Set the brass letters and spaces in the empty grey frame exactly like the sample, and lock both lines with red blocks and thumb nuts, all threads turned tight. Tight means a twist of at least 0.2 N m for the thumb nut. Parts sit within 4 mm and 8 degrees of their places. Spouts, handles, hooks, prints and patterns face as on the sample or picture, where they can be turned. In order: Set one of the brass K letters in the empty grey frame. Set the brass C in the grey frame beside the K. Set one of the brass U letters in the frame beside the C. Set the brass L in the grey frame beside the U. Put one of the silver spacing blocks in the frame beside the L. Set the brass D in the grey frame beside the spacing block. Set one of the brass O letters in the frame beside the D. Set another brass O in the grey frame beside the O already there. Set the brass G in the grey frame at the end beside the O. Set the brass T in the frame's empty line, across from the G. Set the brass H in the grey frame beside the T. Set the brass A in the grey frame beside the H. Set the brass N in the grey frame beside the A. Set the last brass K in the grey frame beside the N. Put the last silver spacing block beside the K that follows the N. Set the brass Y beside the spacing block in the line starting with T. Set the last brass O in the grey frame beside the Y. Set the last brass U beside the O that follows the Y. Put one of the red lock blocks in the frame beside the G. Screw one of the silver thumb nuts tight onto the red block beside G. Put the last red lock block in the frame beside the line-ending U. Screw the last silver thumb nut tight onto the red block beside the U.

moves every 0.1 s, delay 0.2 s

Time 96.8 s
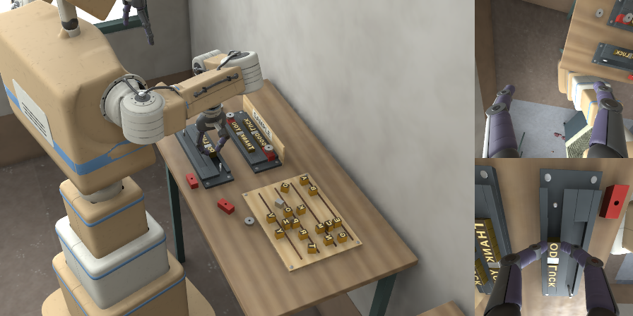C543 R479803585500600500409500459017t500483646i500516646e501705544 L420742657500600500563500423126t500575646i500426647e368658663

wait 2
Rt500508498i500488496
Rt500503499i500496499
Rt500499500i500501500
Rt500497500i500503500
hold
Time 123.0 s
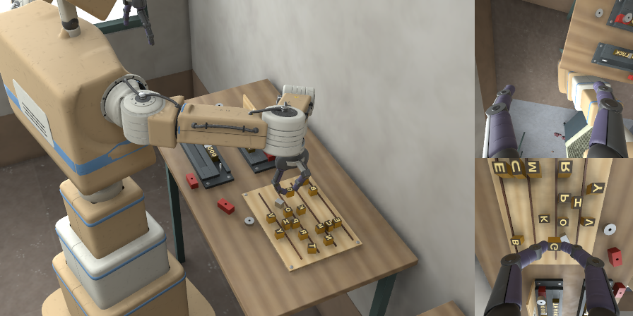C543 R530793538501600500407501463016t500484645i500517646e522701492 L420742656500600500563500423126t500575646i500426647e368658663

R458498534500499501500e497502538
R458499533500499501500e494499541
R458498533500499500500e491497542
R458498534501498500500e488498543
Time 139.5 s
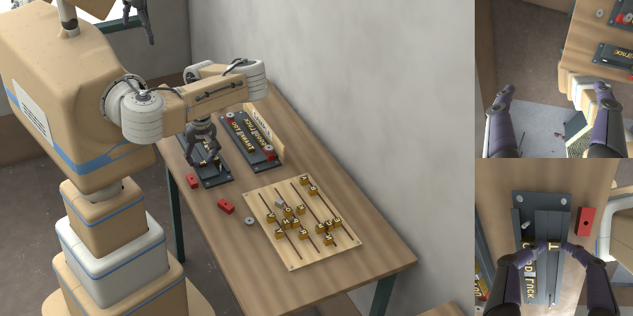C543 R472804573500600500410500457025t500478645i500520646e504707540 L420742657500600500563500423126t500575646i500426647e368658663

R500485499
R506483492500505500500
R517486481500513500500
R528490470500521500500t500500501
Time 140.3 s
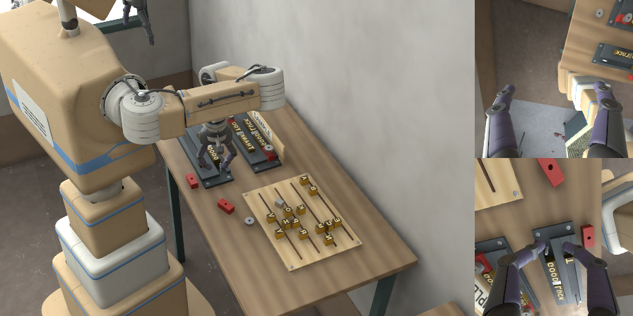C543 R488797558500600500400500496028t500477646i500522646e517703520 L420742657500600500563500423126t500575646i500426647e368658663

R536499461500529500500
R537499461499528500500
R537499461499528500500
R537499462500529500500
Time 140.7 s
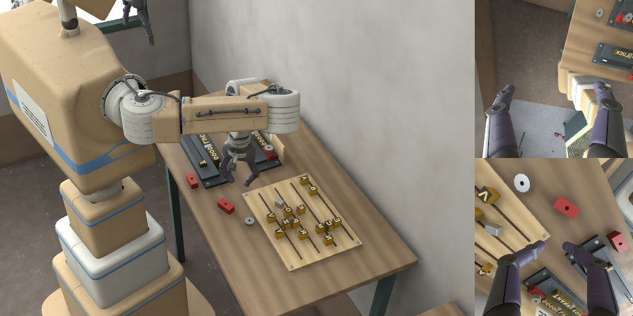C543 R504797542500600500407500538028t500477646i500522646e522701498 L420742656500600500563500423126t500575646i500426647e368658663

R537499462500529499500
R536500462499528499500
R532501466499526500500
R528502471500522500500e495498479
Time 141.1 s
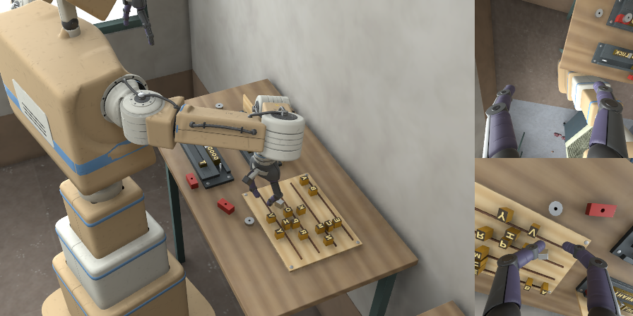C543 R521797525500600500431500573028t500478646i500522646e521701479 L420742656500600500563500423126t500575646i500426647e368658663

R522503476500518499500
R514503484500512499500
R508504491500507499500
R503503496
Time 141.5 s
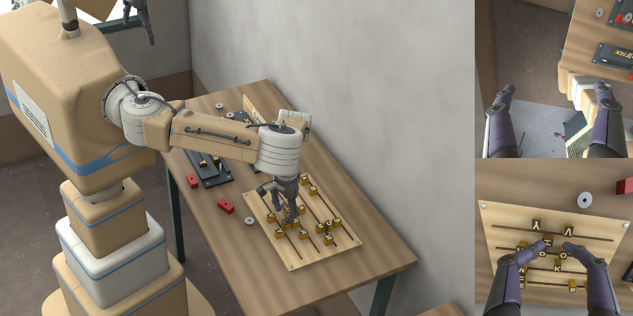C543 R531799515499600500454499589028t500478646i500522646e519701471 L420742656500600500563500423126t500575646i500426647e368659663

R500500499
hold
hold
hold
hold
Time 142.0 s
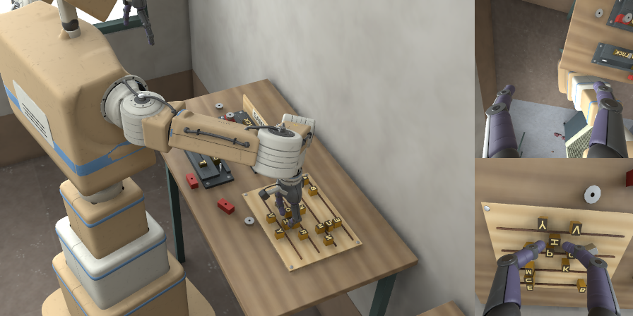C543 R532800514500600500456500590028t500478646i500522646e518701470 L420742656500600500563500423126t500575646i500426647e368658663

R497499501
hold
R498498501
hold
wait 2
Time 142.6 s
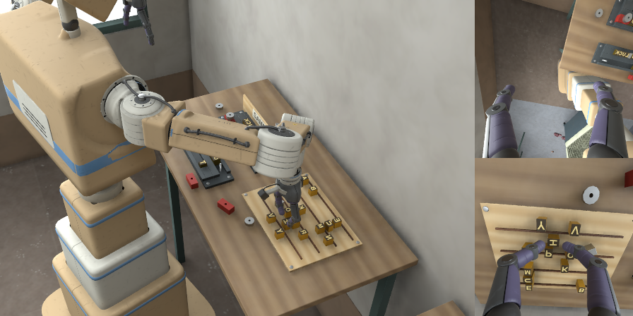C543 R532800515500600500456500590028t500478646i500522646e519701471 L420742656500600500563500423126t500575646i500426647e368658663

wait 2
R500499499499502500500
R501501499499504501500
R501505500
R500509500
R499508500
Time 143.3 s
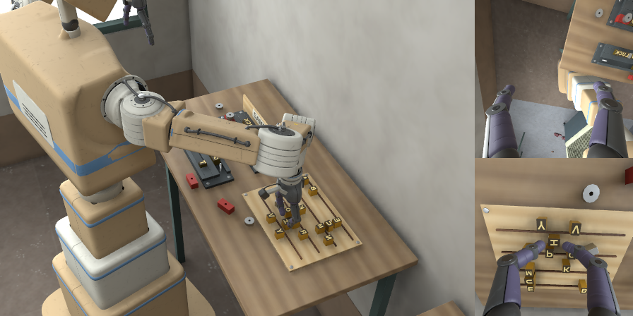C543 R532801515499600499459500591028t500478646i500522646e519702472 L420742656500600500563500423126t500575646i500426647e368658663

R498506499
hold
hold
hold
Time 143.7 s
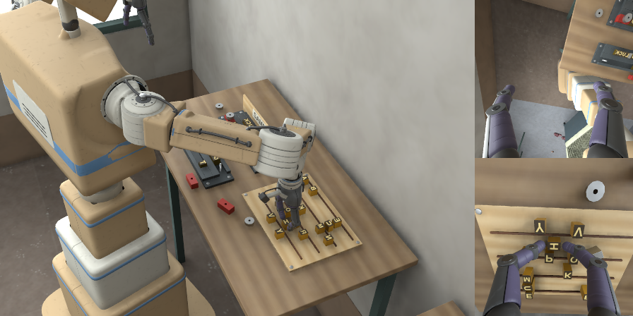C543 R532804515499600499459500591028t500478646i500522646e519704473 L420742656500600500563500423126t500575646i500426647e368658663

Rt500506500i500496501
R499499500
Ri500496500
Rt500503499i500496499
R499493500t500506497i500491496
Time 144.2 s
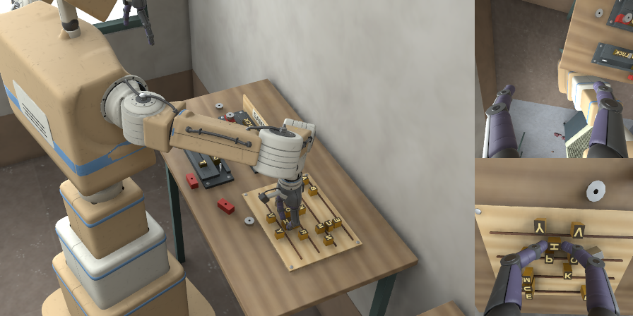C543 R532804515499600500459500591020t500482646i500519647e519704473 L420742656500600500563500423126t500575646i500426647e368658663

R499484500t500510496i500486494
R494477506500497500500t500509497
R484474515500490500500t500512495i500483493
R475477525500482500500t500513495i500481493
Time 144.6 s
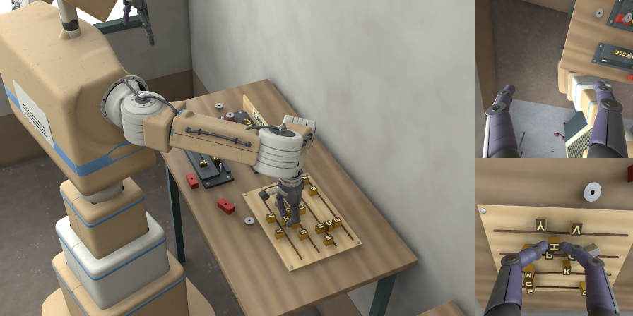C543 R531799516499600500458500591017t500484646i500517646e519701472 L420742656500600500563500423126t500575646i500426647e368658663

R467484533500476500500i500481492
R463491538500474500500i500480492e508495537
R461496540500472500500e507497545
R461498539500472500500i500481493e504500549
